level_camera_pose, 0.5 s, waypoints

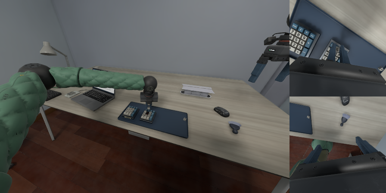R 498 147 374, 0 100 0, 100 0 6, 110. L 27 420 555, 1 95 30, 100 -1 -1, 13. Camera 1239, 0 53 85, 100 0 0
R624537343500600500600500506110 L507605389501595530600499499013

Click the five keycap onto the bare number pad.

R625537343 L505607380511595528593500465000
